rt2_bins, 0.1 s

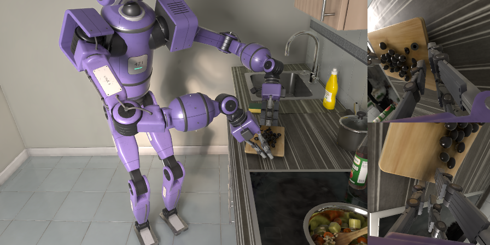R 581 265 37, 32 48 -82, 43 69 58, 11. L 428 433 40, 38 -41 -83, -57 60 -56, 12. Camera 1236 -402 670, -78 40 -48, 49 87 -8

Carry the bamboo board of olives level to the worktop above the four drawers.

0 125 131 125 128 128 128 234 125 131 125 128 128 128 233
